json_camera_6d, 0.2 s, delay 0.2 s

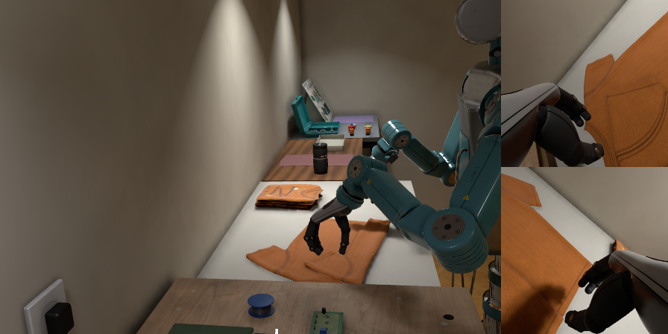R 346 99 1604, 12 97 23, -91 1 42, 41, tips 15 19 124, 21 75 125, 4 74 125. L 193 197 1270, 12 97 23, 91 -1 -42, 40, tips 15 -19 124, 21 -74 125, 4 -74 125. Base. Camera 609, -7 -97 -25
{"right": {"position": [0.346, 0.099, 1.604], "rotation": [-0.401, 0.258, -0.879, -0.909, 0.009, 0.417], "gripper": 0.041, "thumb": [0.015, 0.019, 0.124], "index": [0.021, 0.075, 0.125], "middle": [0.004, 0.074, 0.125]}, "left": {"position": [0.193, 0.197, 1.270], "rotation": [0.400, -0.259, 0.879, 0.909, -0.012, -0.417], "gripper": 0.040, "thumb": [0.015, -0.019, 0.124], "index": [0.021, -0.074, 0.125], "middle": [0.004, -0.074, 0.125]}, "base": [0.000, 0.000, 0.000]}

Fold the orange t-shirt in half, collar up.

{"right": {"position": [0.325, 0.098, 1.613], "rotation": [-0.409, 0.258, -0.876, -0.907, -0.012, 0.420], "gripper": 0.030, "thumb": [0.015, 0.025, 0.124], "index": [0.021, 0.071, 0.125], "middle": [0.004, 0.069, 0.125]}, "left": {"position": [0.169, 0.194, 1.293], "rotation": [0.408, -0.255, 0.877, 0.906, -0.002, -0.423], "gripper": 0.033, "thumb": [0.015, -0.026, 0.124], "index": [0.021, -0.071, 0.125], "middle": [0.004, -0.073, 0.125]}, "base": [0.000, 0.000, 0.000]}
